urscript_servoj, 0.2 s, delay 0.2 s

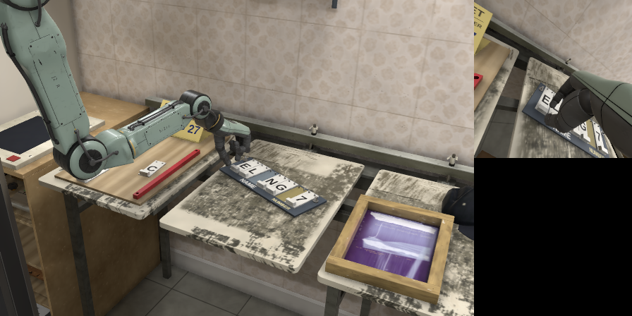R joints -33 4 97 -3 -60 4, 519 309 63, 9 4 -100, 86 49 10, 7, tips 19 38 148, 21 75 150, 8 52 81, -14 50 73. Torso joints 726. Base. Camera 294 -1088 800, 15 87 -46, 99 -16 1
servoj([-0.5767, 0.0705, 1.6981, -0.0464, -1.0423, 0.0663])
rq_move(240)
set_thumb([0.019, 0.038, 0.148])
set_index([0.021, 0.075, 0.150])
set_middle([0.008, 0.052, 0.081])
set_ring([-0.014, 0.050, 0.073])
set_torso([0.726])
set_base([0.000, 0.000, 0.0000])

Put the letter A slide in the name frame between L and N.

servoj([-0.7664, 0.0175, 1.8116, -0.1133, -1.1216, 0.1731])
rq_move(239)
set_thumb([0.019, 0.037, 0.148])
set_middle([0.008, 0.052, 0.088])
set_ring([-0.014, 0.048, 0.079])
set_base([0.000, 0.000, -0.0001])
